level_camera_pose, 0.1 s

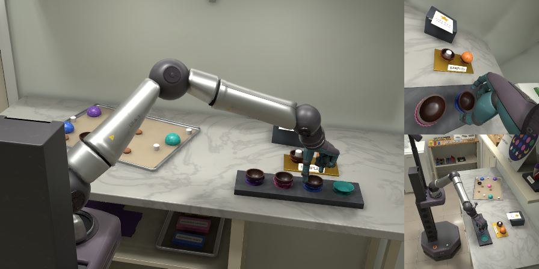R 345 695 1177, 0 100 0, 71 0 70, 43, tips 16 6 125, 15 85 126, 7 44 67, -10 42 58, -22 41 53. Base. Camera 763, 2 45 90, 100 -4 0
R586674544500600500571500570043t500500500i500500500m500500500r500500500l500500500 B500500500

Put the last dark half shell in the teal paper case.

R576670548500600500570500571042t500501500m500500506r500499503l500499504
